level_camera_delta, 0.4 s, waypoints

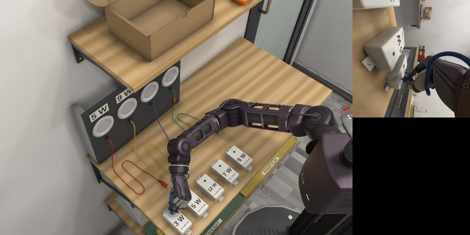R -5 1081 427, -51 65 -56, 63 -16 -76, 0, tips 12 31 104, 14 49 105, 5 38 53, -9 36 47, -18 35 43. Base. Camera 1132, 1 81 59, 100 -1 0

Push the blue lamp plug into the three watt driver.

R498513501493500494501t506526487i506473485m500500500r500500500l500500500 B500500500
